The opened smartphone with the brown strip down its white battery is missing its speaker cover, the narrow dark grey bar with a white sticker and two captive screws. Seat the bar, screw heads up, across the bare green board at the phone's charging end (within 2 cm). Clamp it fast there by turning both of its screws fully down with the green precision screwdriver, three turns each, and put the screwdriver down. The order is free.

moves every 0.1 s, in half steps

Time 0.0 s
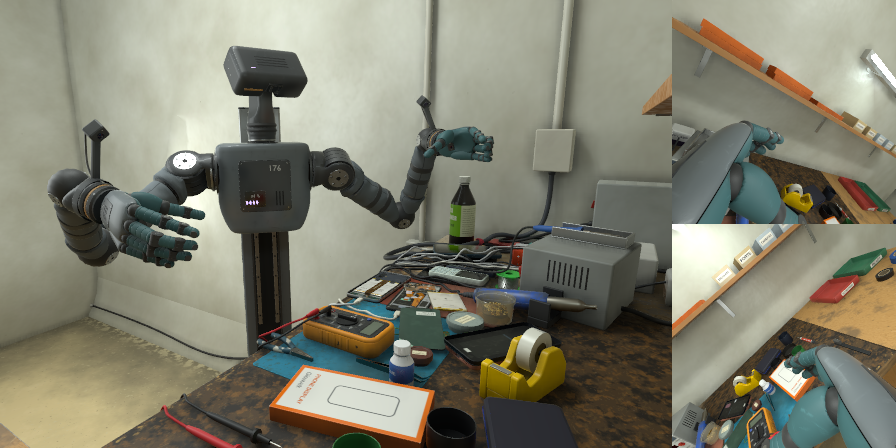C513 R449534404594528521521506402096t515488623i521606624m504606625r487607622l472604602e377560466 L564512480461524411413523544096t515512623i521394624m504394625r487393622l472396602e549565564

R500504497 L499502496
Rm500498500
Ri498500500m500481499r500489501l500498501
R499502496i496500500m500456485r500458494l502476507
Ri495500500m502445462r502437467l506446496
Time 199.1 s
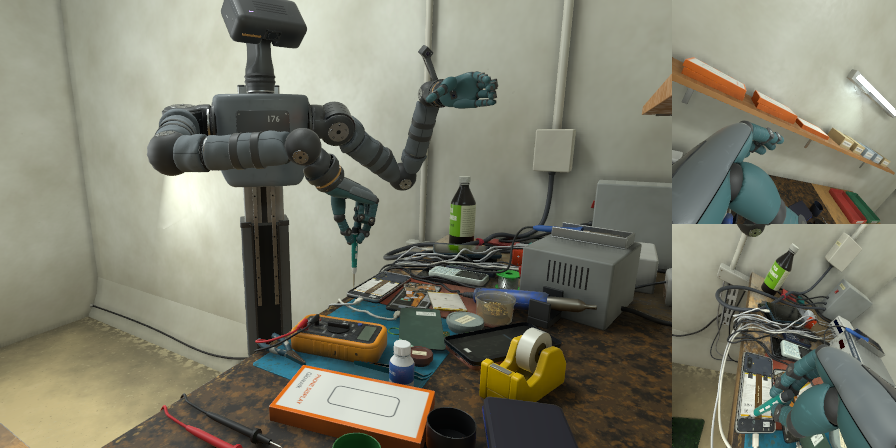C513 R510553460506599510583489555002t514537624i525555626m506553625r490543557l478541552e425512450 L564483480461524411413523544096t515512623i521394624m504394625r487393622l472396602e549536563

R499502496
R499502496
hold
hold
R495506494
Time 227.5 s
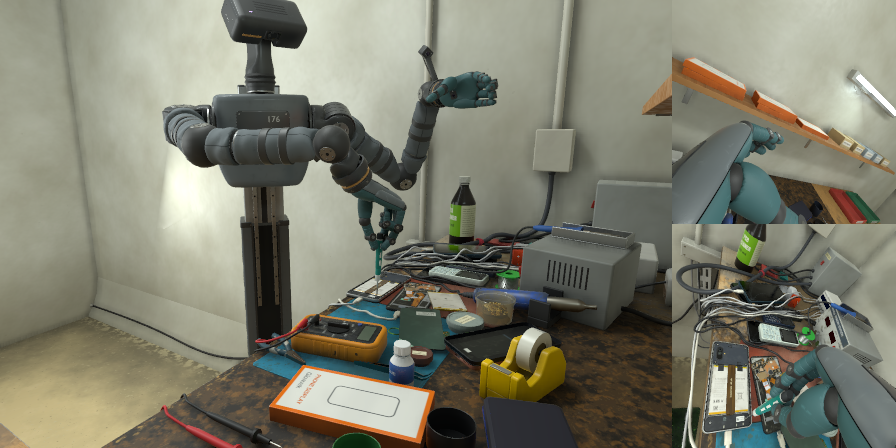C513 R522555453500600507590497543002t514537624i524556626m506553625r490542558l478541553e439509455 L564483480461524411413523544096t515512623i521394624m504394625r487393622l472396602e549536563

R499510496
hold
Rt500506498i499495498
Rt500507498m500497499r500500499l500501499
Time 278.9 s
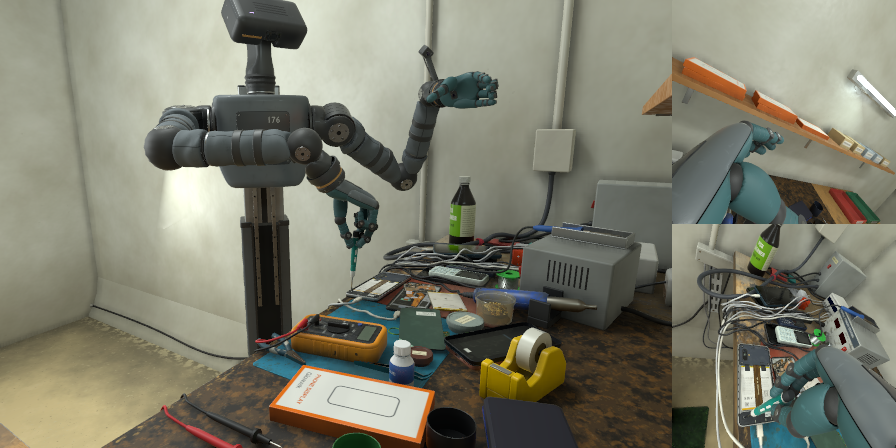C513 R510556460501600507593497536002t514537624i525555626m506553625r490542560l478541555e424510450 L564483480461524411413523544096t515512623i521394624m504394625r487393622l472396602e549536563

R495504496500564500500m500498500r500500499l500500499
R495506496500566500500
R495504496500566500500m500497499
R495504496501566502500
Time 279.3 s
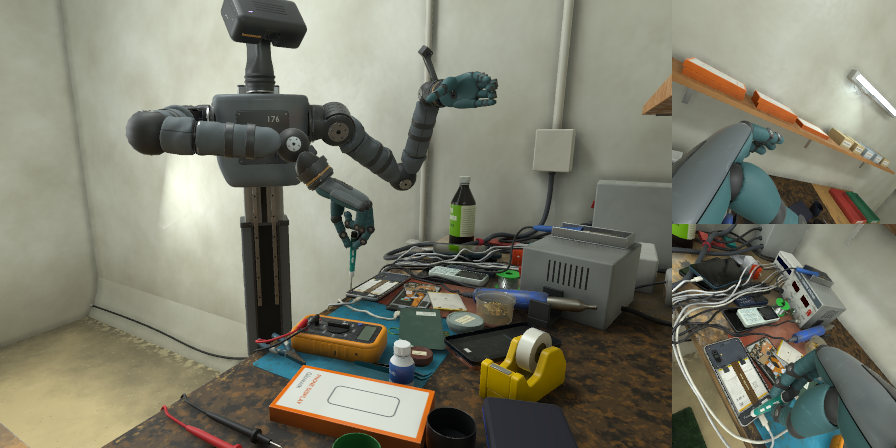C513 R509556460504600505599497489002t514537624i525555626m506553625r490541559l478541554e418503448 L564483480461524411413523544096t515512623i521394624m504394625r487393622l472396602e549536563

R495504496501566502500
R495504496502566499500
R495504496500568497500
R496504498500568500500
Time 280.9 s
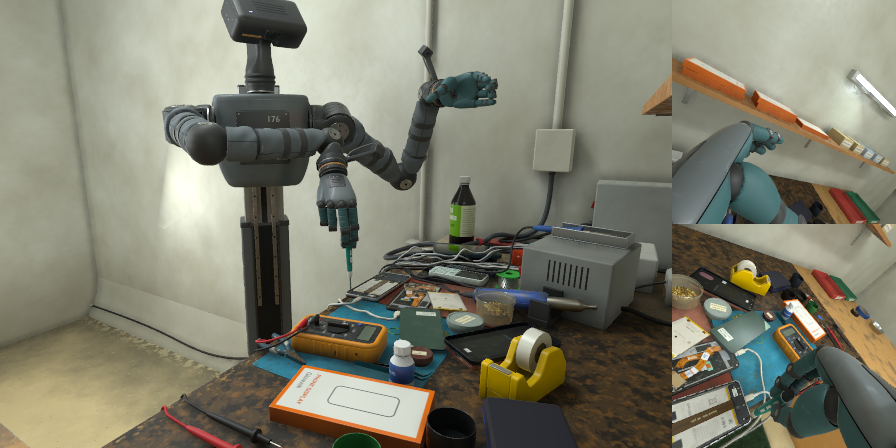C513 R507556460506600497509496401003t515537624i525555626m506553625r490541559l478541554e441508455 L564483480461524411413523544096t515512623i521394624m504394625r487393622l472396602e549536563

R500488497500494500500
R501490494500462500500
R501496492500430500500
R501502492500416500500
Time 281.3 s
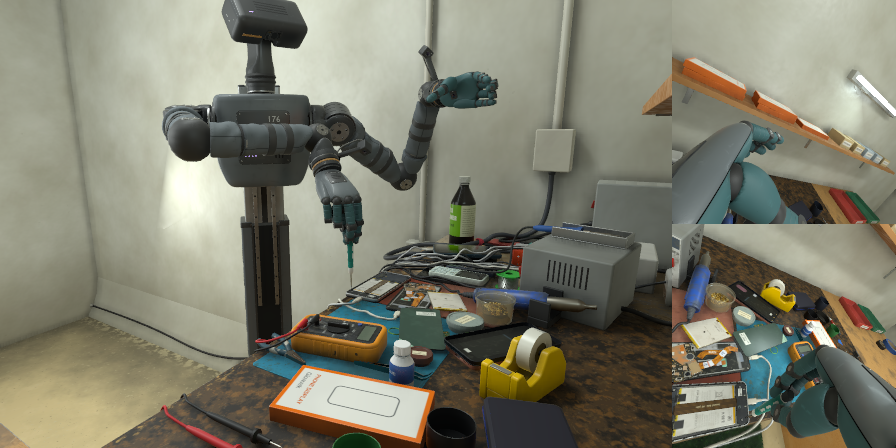C513 R507553460506600499543496410003t515537624i525555626m506553625r490541560l479541555e434506452 L564483480461524411413523544096t515512623i521394624m504394625r487393622l472396602e549536563

R504502492502412499500
R505502494502412499500r500500499e437486483
R505502496500412500500t501506498m500498500l500500499
R503504498500418500500
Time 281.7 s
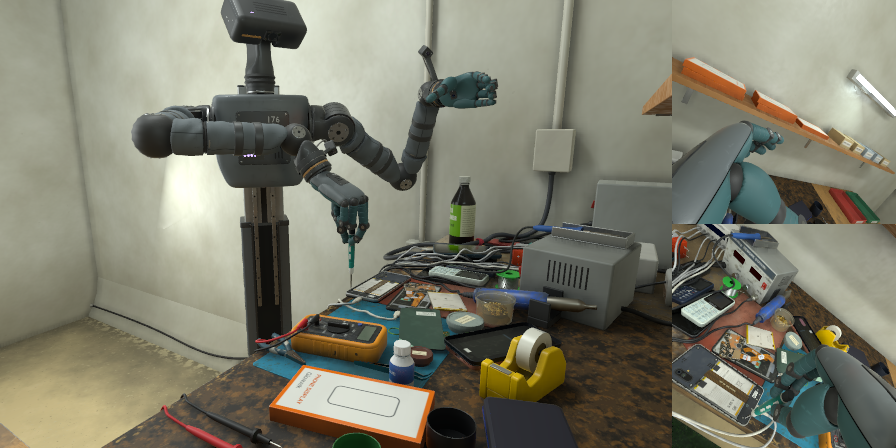C513 R508554459505600503589497455002t515537624i525555626m506553625r490541560l479541554e420504448 L564483480461524411413523544096t515512623i521394624m504394625r487393622l472396602e549536563

R505502496500424500500e479480496
R505502496500428500500
R505502496500428500500
R504502499502428499500
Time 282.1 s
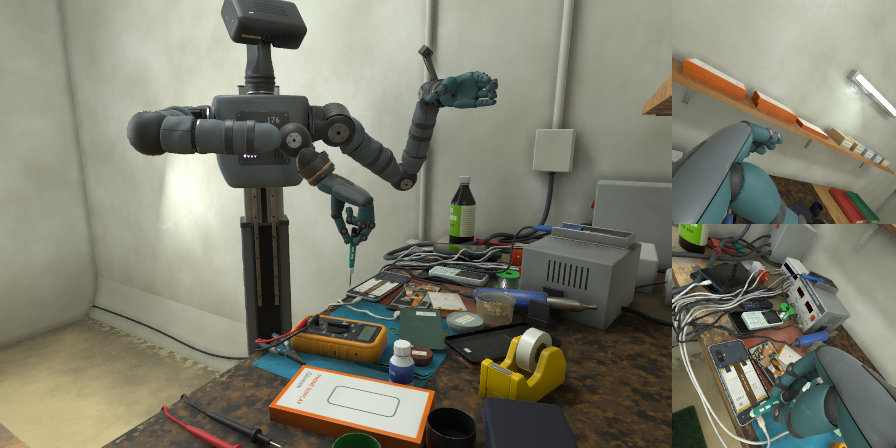C513 R509554459502600506600497508002t515537624i525555626m506553625r490541560l479541554e418503448 L564483480461524411413523544096t515512623i521394624m504394625r487393622l472396602e549536563

R504504499502426499500
R503504500500426500500
R503504500499448498500
hold
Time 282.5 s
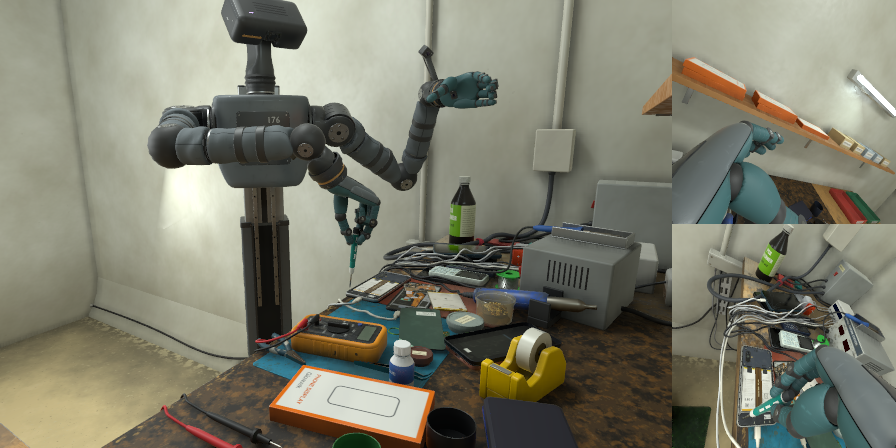C513 R510554460500600507587497549002t515537624i525555626m506553625r490541560l479541554e426509450 L564483480461524411413523544096t515512623i521394624m504394625r487393622l472396602e549536563

Rt500505499m500498499
R498502497500500500500
hold
R502506496m500499499l500500501
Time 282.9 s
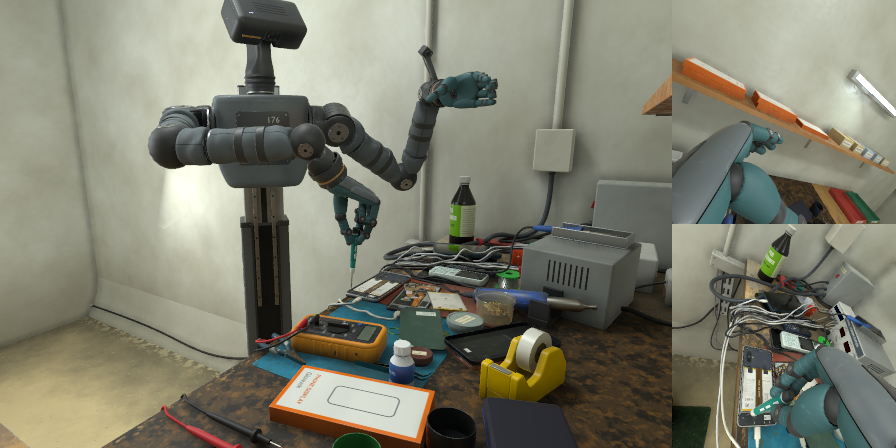C513 R510554460500600506587497549003t515537625i525555626m506553625r490541560l479541554e426509450 L564483480461524411413523544096t515512623i521394624m504394625r487393622l472396602e549536563

R504508495r500500501
R502512496
R500512497
R500510497
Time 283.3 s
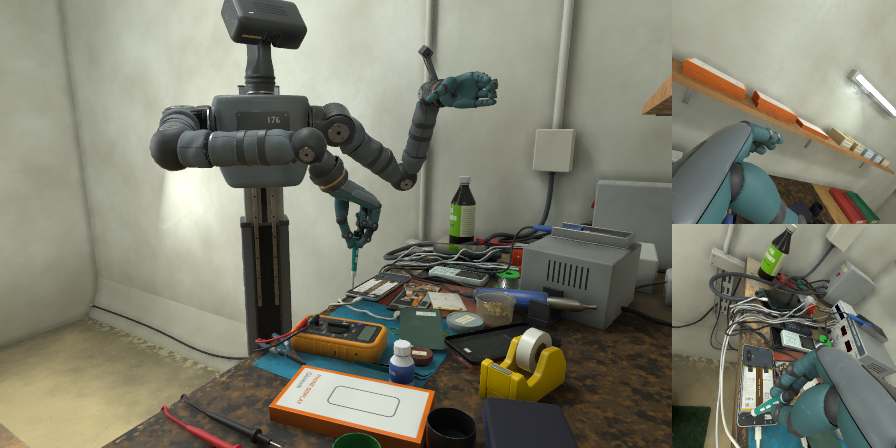C513 R511556460500600506587497549002t514537624i525555626m506553625r490541560l478541555e427510450 L564483480461524411413523544096t515512623i521394624m504394625r487393622l472396602e549536563

hold
hold
R499500496
R499494496t501506498m500498499r500500499
R499492496t501505498l501500499
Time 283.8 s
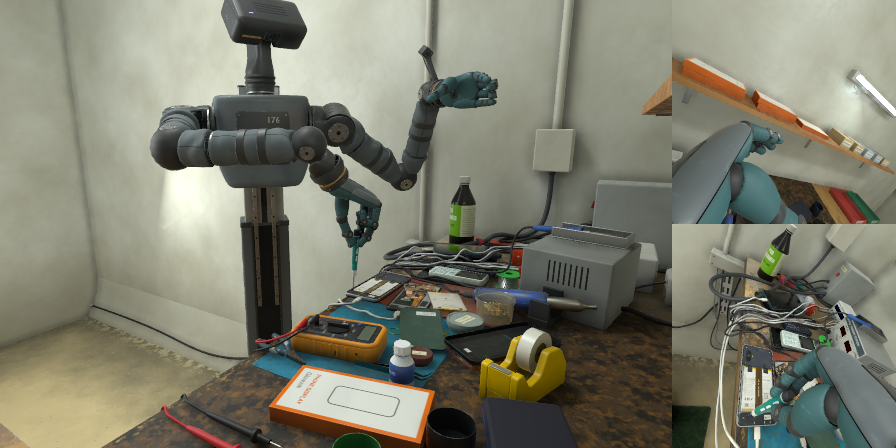C513 R511555460500600506587497549002t515537624i525555626m506553625r490541560l478541555e427510450 L564483480461524411413523544096t515512623i521394624m504394625r487393622l472396602e549536563

R499494496
R500498497m500498500
R500500497t500505499i499497499m500499500r500500501l500500501
hold
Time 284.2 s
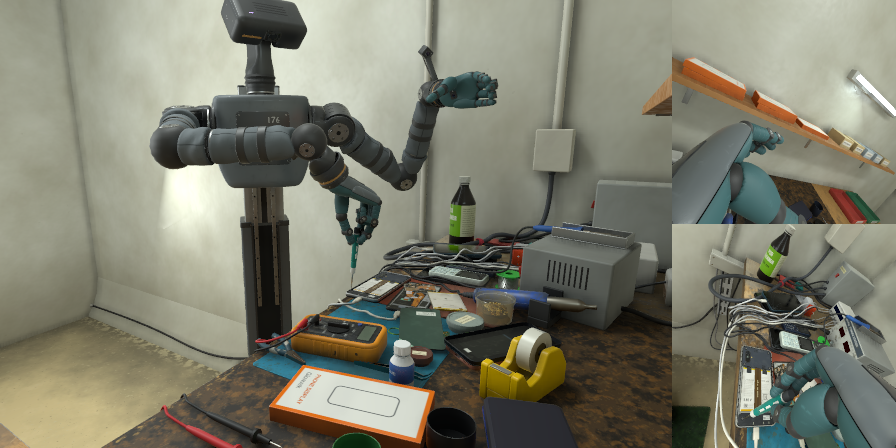C513 R511554460500600506587497549003t515537624i525555626m506553625r490541560l479541554e427509450 L564483480461524411413523544096t515512623i521394624m504394625r487393622l472396602e549536563

hold
R500506497
R500510497
R499514498
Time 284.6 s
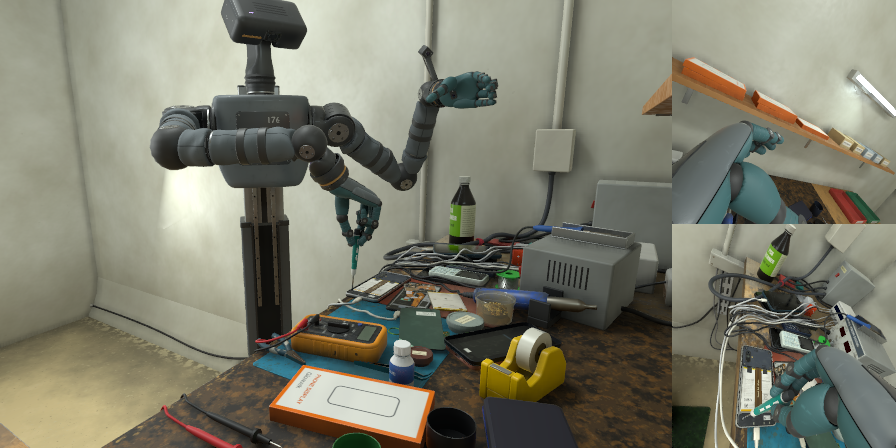C513 R511555460500600506587497549003t515537624i525555626m506554625r490541561l478541555e427510450 L564483480461524411413523544096t515512623i521394624m504394625r487393622l472396602e549536563

R499514498
hold
hold
Ri499496499m500498499
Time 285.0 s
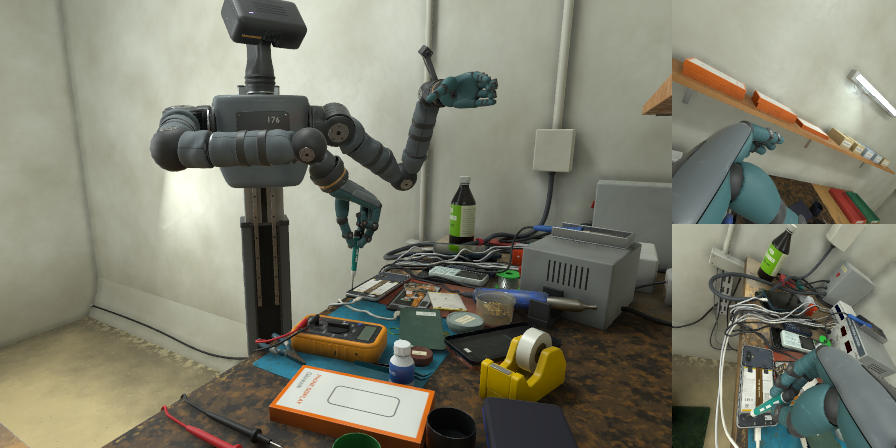C513 R511556460501600506587496549003t515537624i525555626m506553625r490541561l478541555e427510450 L564483480461524411413523544096t515512623i521394624m504394625r487393622l472396602e549536563

R499504496t501506498r499500499l500500499
R499500496
R499496496
R500494497t500505498
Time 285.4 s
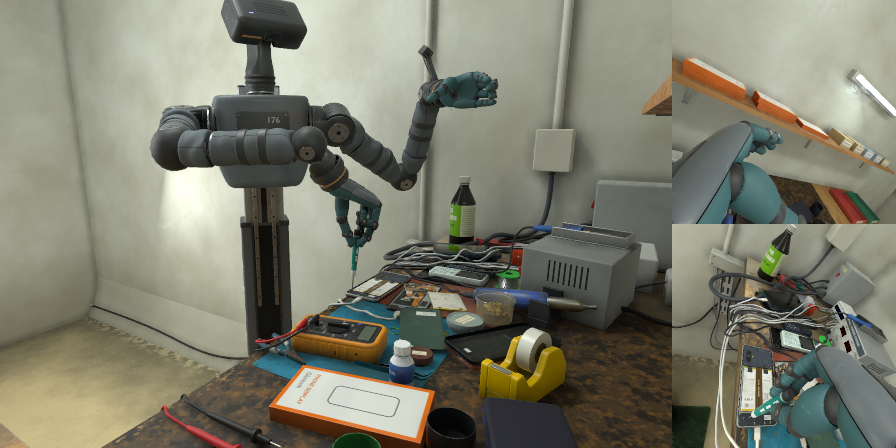C513 R511555460500600506587497549002t515537624i525555626m506553625r490541560l478541554e427510450 L564483480461524411413523544096t515512623i521394624m504394625r487393622l472396602e549536563

R500494497t500504499
hold
R499500496
hold
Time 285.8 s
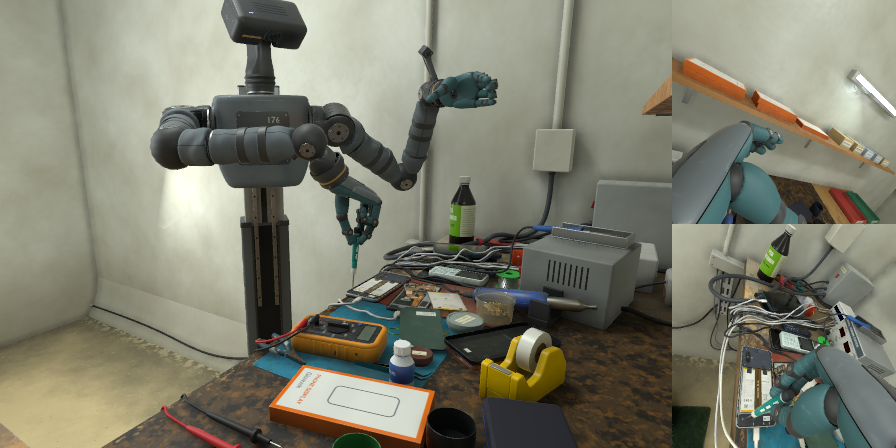C513 R511554460500600506587497549003t515537624i525555626m506553625r490541560l478541554e427509450 L564483480461524411413523544096t515512623i521394624m504394625r487393622l472396602e549536563

hold
R499506498
R496510501e493492498
R497512500
R498512497
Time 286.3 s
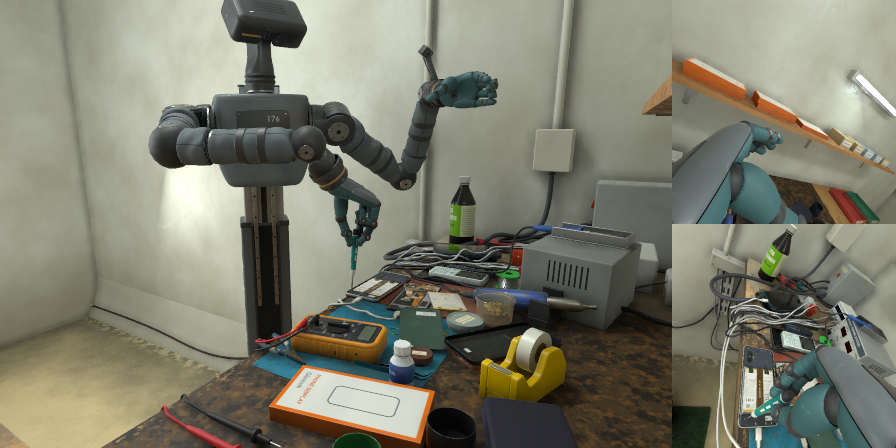C513 R510555461500600506587497549003t515537624i525555626m506553625r490541560l478541554e426509450 L564483480461524411413523544096t515512623i521394624m504394625r487393622l472396602e549536563

hold
hold
R499504496500526500500t500506499m500499500r500500501l501500501
R498506494500554500500t500506498l501500500
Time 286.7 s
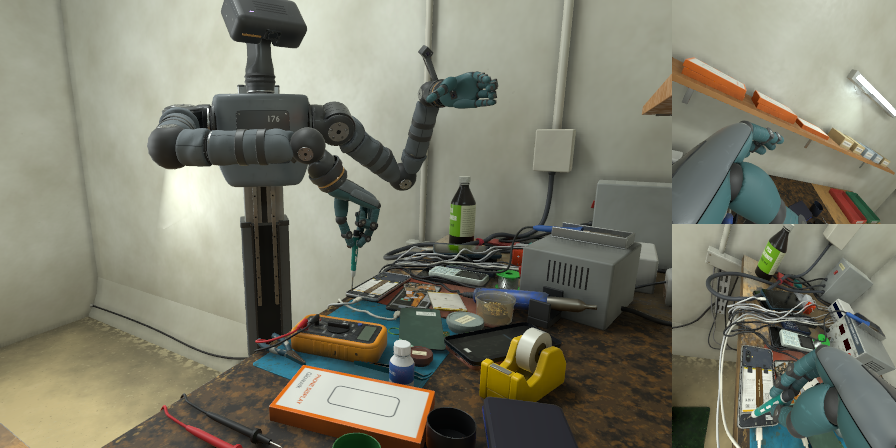C513 R511555460501600506590497542002t515537624i525555626m506553625r490541560l478541554e425509450 L564483480461524411413523544096t515512623i521394624m504394625r487393622l472396602e549536563

R495506494500566500500m500498499r500500499
R495504494502566499500t501506498
R495504494502566499500r500501499l500500499
R494506495500566500500
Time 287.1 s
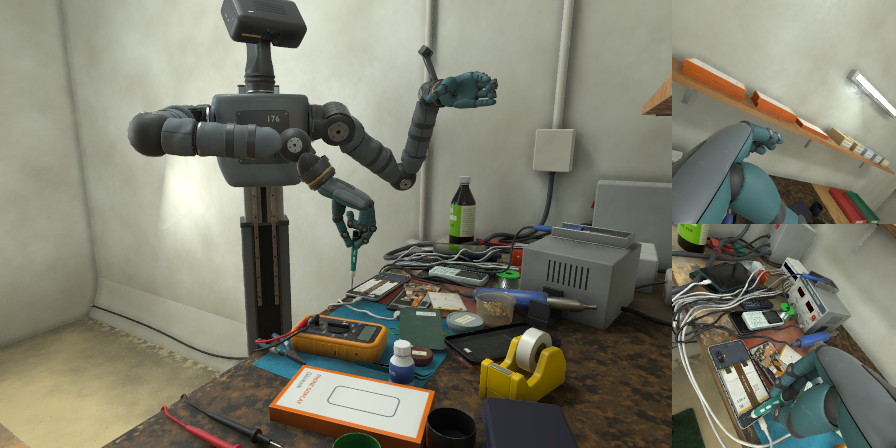C513 R510556460504600505600496495002t515537624i525555626m506553625r490541559l479541554e418503448 L564483480461524411413523544096t515512623i521394624m504394625r487393622l472396602e549536563

R495506496500566500500
R495504496500568500500
R495504496500568500500e528500504
R496504495500566500500
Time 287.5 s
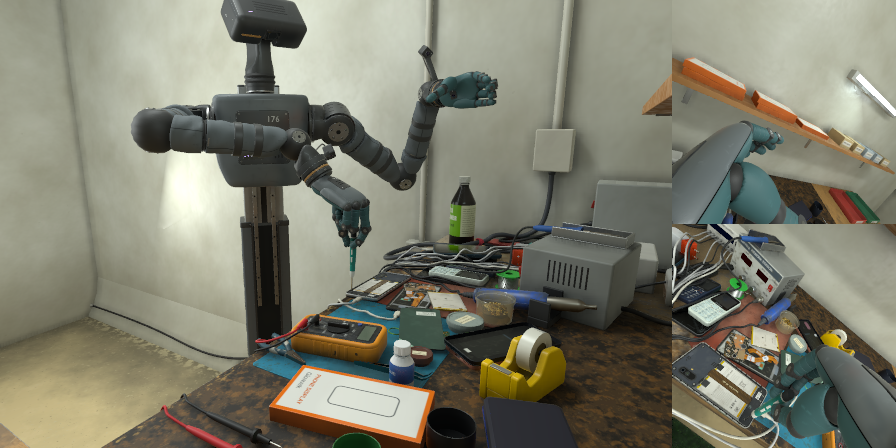C513 R509556460506600503585496447002t515537624i525555626m506553625r490542559l478541554e421502448 L564483480461524411413523544096t515512623i521394624m504394625r487393622l472396602e549536563

R495504496500566500500
R494504499500566500500
R494506499500566500500e559530521
R494506499501568502500
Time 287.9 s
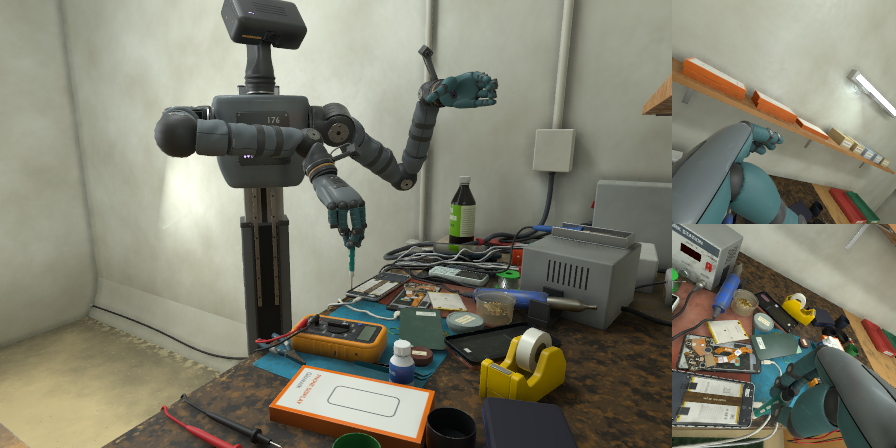C513 R508556459508600499550495413002t515537624i525555626m506553625r490542559l478541554e431506451 L564483480461524411413523544096t515512623i521394624m504394625r487393622l472396602e549536563

R494504499501566502500
R496506501500562500500e562504528
R496504501500538500500
R497504500500514503500
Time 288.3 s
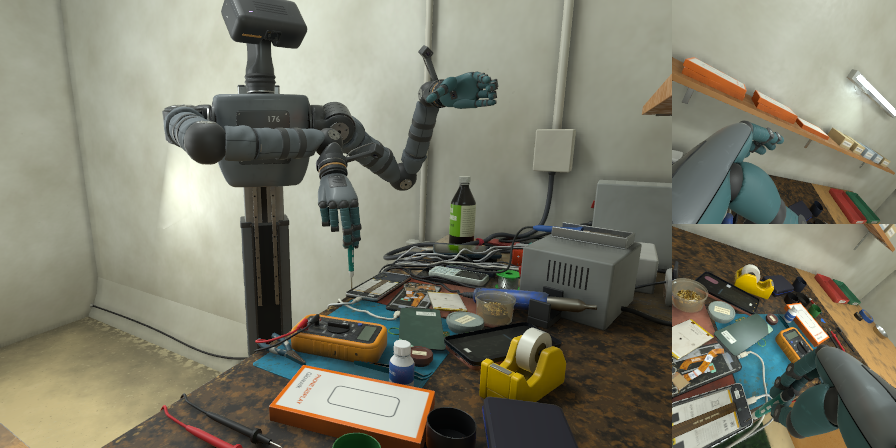C513 R508555460507600496511495401002t515537624i525555626m506553625r490542559l478541554e441508455 L564483480461524411413523544096t515512623i521394624m504394625r487393622l472396602e549536563

hold
Rt501504499
R498504497t501505499
R498496497
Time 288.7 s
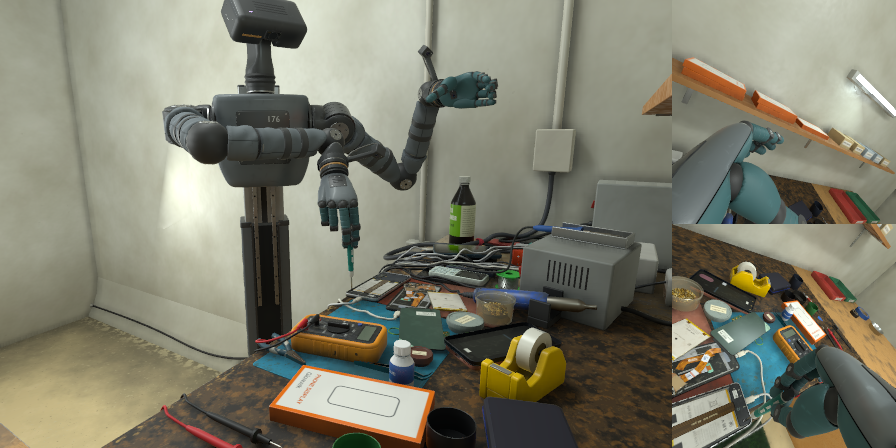C513 R507556460506600496509495401002t515537624i525555626m506553625r490542559l478541554e441508455 L564483480461524411413523544096t515512623i521394624m504394625r487393622l472396602e549536563

R499488496500494500500t501506498
R502490493502462499500t501505499
R505498494503430500500r500500501l501500501
R502500493501416502500e434482473
